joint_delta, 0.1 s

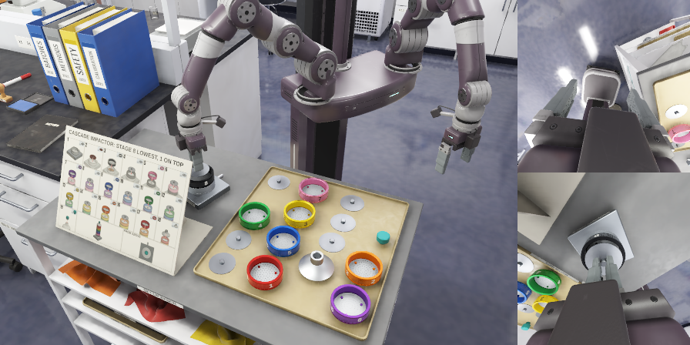R joints 91 48 -10 109 -1 33 1, 53 -608 104, -1 1 -100, -100 2 1, 12. L joints -21 32 22 91 0 36 21, 449 35 107, 0 0 -100, 0 -100 0, 94. Torso joints 706. Base. Camera 1050 -918 877, -70 36 -62, 49 87 -4

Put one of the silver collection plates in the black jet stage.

R500509505497500490501494 L500500500500500500501500 B500500500
